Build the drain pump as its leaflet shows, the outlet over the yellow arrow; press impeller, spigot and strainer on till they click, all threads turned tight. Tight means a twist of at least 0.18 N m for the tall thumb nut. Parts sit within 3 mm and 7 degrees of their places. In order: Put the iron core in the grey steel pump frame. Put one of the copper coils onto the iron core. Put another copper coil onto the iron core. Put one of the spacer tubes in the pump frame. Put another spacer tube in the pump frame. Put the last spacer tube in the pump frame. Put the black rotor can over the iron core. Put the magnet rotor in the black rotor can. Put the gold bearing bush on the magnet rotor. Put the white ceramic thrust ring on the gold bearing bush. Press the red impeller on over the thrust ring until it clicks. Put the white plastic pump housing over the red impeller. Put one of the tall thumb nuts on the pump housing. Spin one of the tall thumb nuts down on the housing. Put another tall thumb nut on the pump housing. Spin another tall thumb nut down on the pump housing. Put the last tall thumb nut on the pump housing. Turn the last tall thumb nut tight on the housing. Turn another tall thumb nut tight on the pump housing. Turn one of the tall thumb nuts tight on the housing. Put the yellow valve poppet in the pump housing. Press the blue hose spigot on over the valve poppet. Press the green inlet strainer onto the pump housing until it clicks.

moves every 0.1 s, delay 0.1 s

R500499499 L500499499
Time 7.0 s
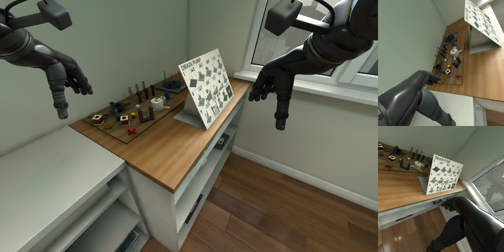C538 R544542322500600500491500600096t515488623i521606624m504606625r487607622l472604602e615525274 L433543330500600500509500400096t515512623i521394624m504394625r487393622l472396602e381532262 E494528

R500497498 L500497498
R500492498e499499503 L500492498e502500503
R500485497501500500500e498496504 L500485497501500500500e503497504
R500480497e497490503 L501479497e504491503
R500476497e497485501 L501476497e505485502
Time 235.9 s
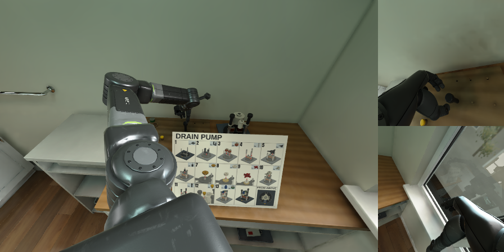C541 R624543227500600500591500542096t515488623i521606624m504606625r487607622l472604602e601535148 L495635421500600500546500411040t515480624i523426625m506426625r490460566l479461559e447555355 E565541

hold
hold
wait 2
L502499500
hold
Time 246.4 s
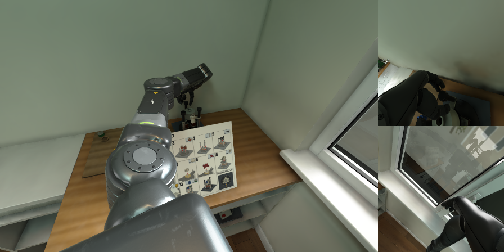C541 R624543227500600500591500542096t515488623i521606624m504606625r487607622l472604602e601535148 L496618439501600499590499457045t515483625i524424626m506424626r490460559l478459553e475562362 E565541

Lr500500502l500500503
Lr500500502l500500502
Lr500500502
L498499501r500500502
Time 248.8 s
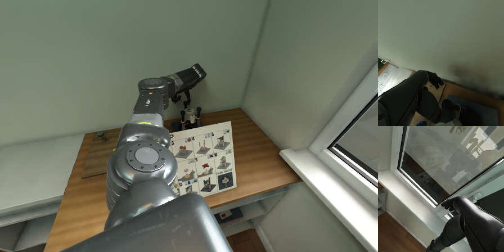C541 R624544226500600500591500542096t515488623i521606624m504606625r487607622l472604602e600535148 L487618441501600500590500457071t519502624i524416626m506415625r490460566l479461560e469561361 E565541

L484499512t489494500
L491500517t494490500
L504500516t503490501
L513499511t509490501
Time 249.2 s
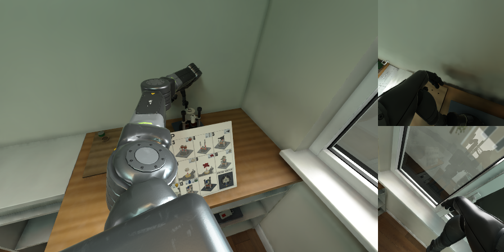C541 R624543227500600500591500542096t515488623i521606624m504606625r487607622l472604602e601535149 L483618446500600500590500457067t502497623i524416626m506415625r490460566l479461560e473562362 E565541

L521499501t512494501
L522500493t513500501
L519501486t513507502
L513501482t512516502
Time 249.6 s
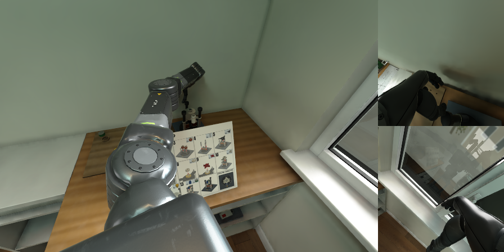C541 R624543227500600500591500542096t515488623i521606624m504606625r487607622l472604602e602535148 L488618446500600500590500457043t511473622i524416626m506415625r490460566l479461560e480563362 E565541

L505502482t508524502
L499502486t503530502
L495502493t497534502
L494502501t493536500
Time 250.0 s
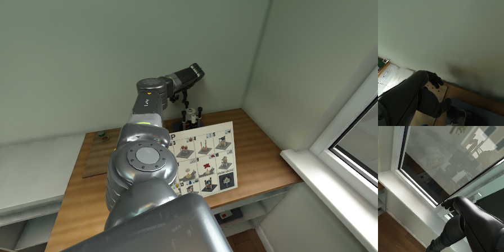C541 R624543226500600500591500542096t515488623i521606624m504606625r487607622l472604602e602535147 L485618441500600501591500458046t525477624i524416626m506415625r490460566l479461560e469561361 E565541

L498503509t491534498
L505503514t493528496
L514502514t498522496
L522501509t503517497
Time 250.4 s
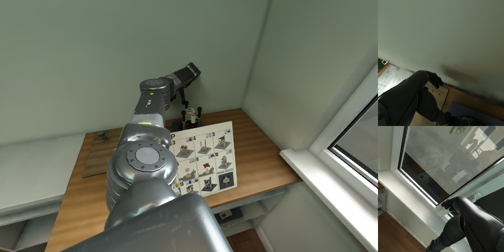C541 R624543227500600500591500542096t515488623i521606624m504606625r487607622l472604602e602535148 L482618446500600500591500458067t509497624i524416626m506415625r490460566l479461560e473562362 E565541

L527501501t509514498
L530501494t514514498
L527502487t517515499e495499500
L522503483t518517499e485496499
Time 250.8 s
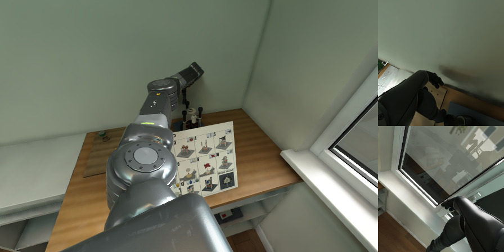C541 R625543227500600500591500542096t515488623i521606624m504606625r487607622l472604602e603535148 L487618446500600500590500457054t503485623i524416626m506415625r490460566l479461560e480563362 E565541

L513504483t519520499
L505504488t520521499
L491502498t519511499
L484500506t503498501
